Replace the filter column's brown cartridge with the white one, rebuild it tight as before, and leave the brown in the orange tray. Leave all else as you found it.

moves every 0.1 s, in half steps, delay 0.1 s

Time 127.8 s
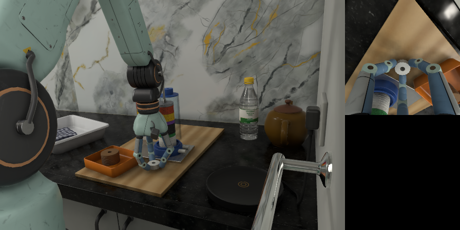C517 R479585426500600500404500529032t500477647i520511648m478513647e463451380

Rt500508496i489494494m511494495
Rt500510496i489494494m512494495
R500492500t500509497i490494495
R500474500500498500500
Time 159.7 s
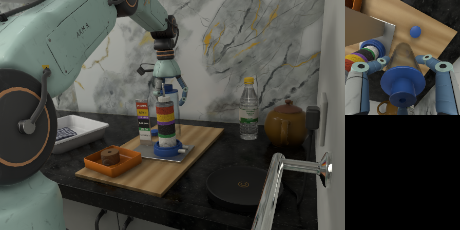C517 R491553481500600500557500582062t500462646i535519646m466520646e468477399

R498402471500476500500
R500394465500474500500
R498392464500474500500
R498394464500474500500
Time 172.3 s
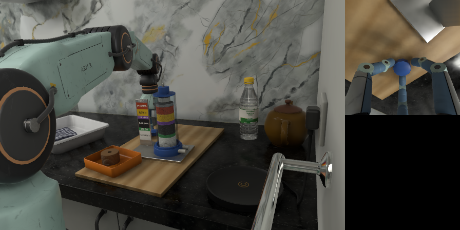C517 R474585494500600500401500516041t500472646i525515646m475515646e461506410

Rt500504500i497498500m503498500
Rt500504500i497498500m504498500
Rt500499500i501500500m500500501
Rt500503499i496498499m504498499
Rt500506497i492495496m508495496
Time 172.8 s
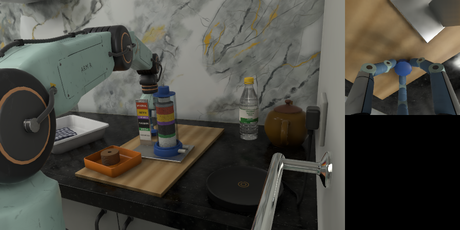C517 R474585494500600500401500516036t500476647i523513647m477514647e461506410

Rt500509497i489494496m511493495
R500498500
R500484500500498500500
R501468498500496500500
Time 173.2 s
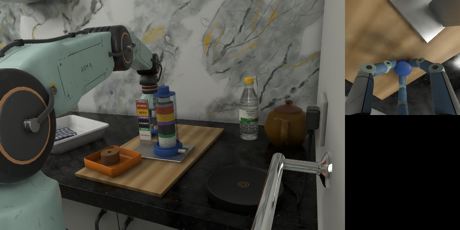C517 R474585494500600499401500516034t500477646i522513646m478513646e461506410

R503446490500484500500
R507426483500470500500
R510410476500462500500
R508406470500458500500
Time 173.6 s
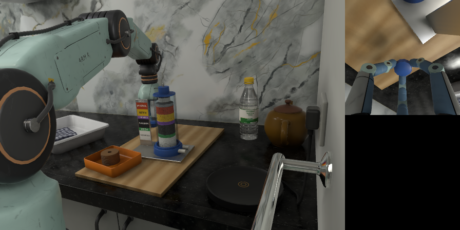C517 R475573492500600500400500504034t500477646i522513646m478513646e461496408

R510400467499456502500
R512402463499456502500
R515408458500456500500
R516408452500454500500
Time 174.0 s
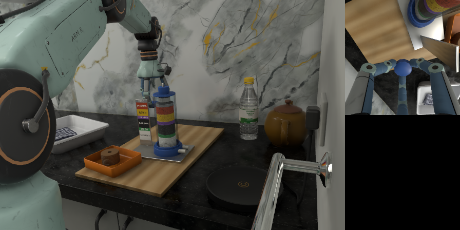C517 R477552485500600500404500471034t500477646i522513646m478513646e461477401

R519414444499456502500
R523420437497456501500
R526430427498456499500
R526440423500456500500
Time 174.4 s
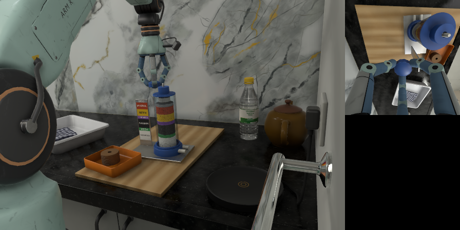C517 R481533472500600500419500441034t500477646i522513646m478513646e462460389

R526448423500458500500
R525458429497464501500
R519468447497472501500
R511480465500482500500
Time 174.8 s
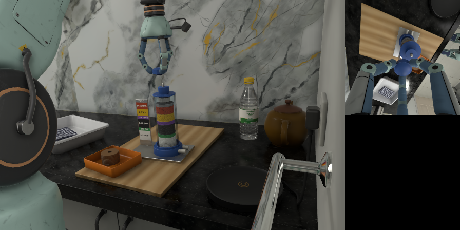C517 R487522456500600501442500419034t500477646i522513646m478513646e462446374

R506490482500490500500
hold
hold
hold
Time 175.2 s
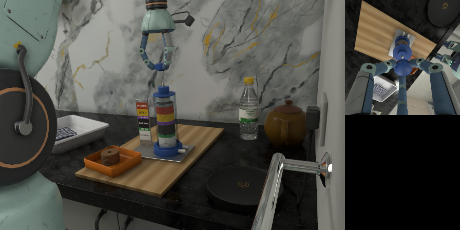C517 R489519451500600501449500414034t500477646i522513646m478513646e461443370

hold
Ri491494496m510495496
hold
hold
R500516500
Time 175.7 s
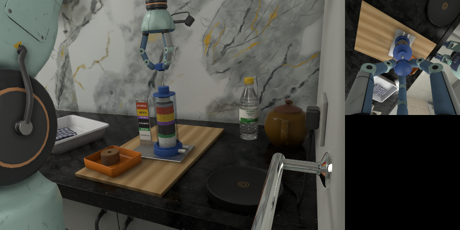C517 R489519451500600500449500414034t500477646i522513646m478513646e461443370

R500532500t500505498i495496498m507497498
R500538500
R500536500
R501522498m506496497
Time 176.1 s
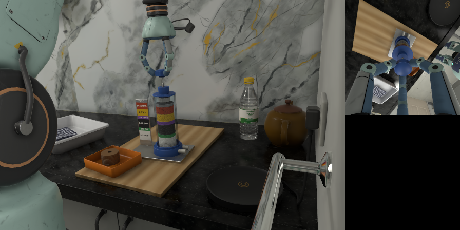C517 R489525451500600500449500414034t500476646i523512646m478513646e462444371

hold
hold
hold
hold
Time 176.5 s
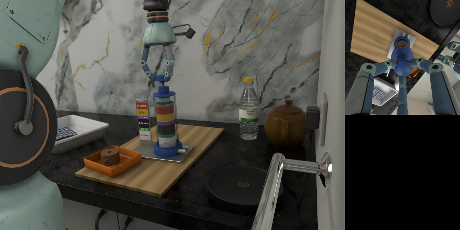C517 R489527451500600500449500414034t500476646i523512646m478513646e462444371

R499504502
R499506502
R500508500498500499500
R500508500
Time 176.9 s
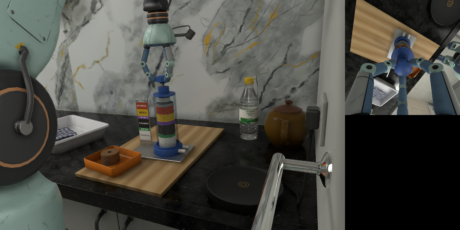C517 R489528451500600500449500414034t500476646i523512646m478513646e462445372

hold
Ri493497498m506496498
hold
hold
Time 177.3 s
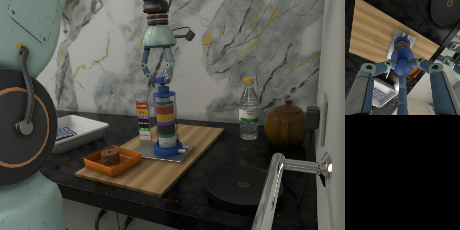C517 R489529451500600500449500414034t500476646i523513646m478513646e462445372

hold
R500506500
R499510502
R499508502
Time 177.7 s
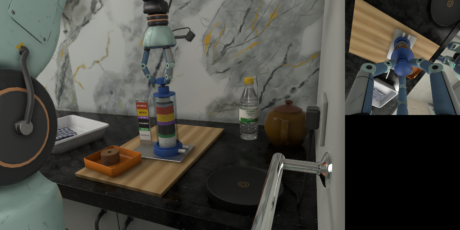C517 R489530451500600500449500414034t500476646i522513646m477513646e462445372

hold
Rt500506498i492495497m508495497
Rt500507497i491494496m509494496
Ri490494496
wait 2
R500502500500544500500t500506498i492495497m507495497
R500502500500588500500t500505498i493496497m506496498
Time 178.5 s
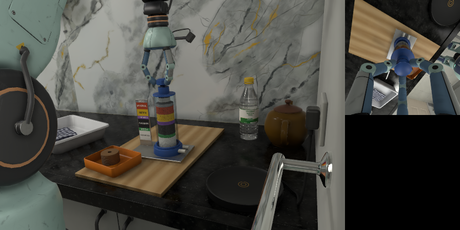C517 R489530451500600500446500416034t500477646i522512646m478513646e462445372

R500502500500604500500t500504499i494497498m504496499
R501502503501604498500i494498498
R501502503501604498500t500503499i495498498m503497499
R502502501500604500500i495498498
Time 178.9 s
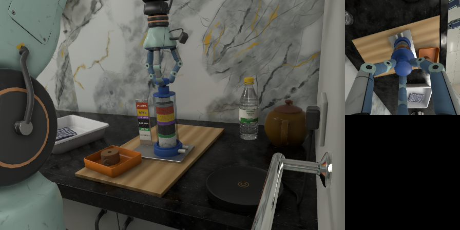C517 R489530451500600500402500478034t500476646i523512646m478513646e462445372

R502504501498604499500m502497499
R502504501498604499500i495499499
R502502501501604498500m501496499
R503502499501602498500
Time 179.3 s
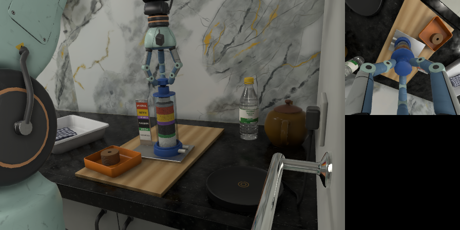C517 R489530451500600500416500554035t500476646i524512646m478513646e462445372

R503502499500604500500
R503502499500604500500
R503504499498604499500
R503502499499604497500
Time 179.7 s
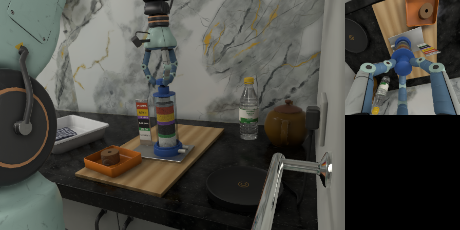C517 R489530451500600500478500598035t500476646i524512646m478513646e462445372

R503502499499604497500
R503502499501602498500
R503502499500604500500
R501502498500606500500t500503499i494500498m502499499
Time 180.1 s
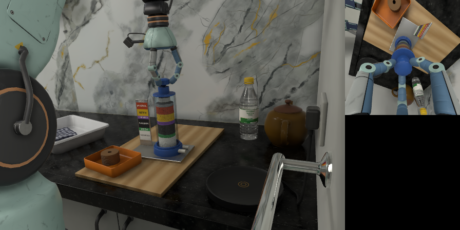C517 R489531450500600500562500578035t500476646i524512646m477512646e462445372

R501502498499602497500
R501502498499602497500
R500502500498604499500
R501502498500604500500
